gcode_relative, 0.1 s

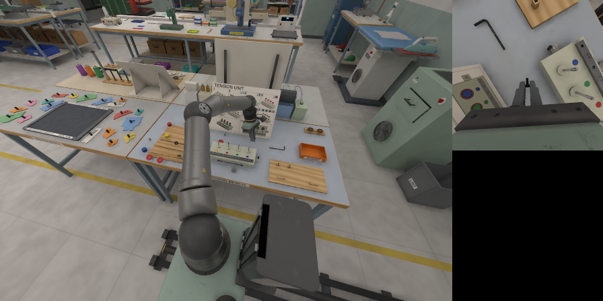R -42 -606 59, -26 21 -94, 43 90 8, 9. Base. Camera -49 75 736, 16 -62 -77, -97 -25 0

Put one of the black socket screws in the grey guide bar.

G91 G1 X4.8 Y3.6 Z5.2 A1.5 B0.1 C3.4 S6.0
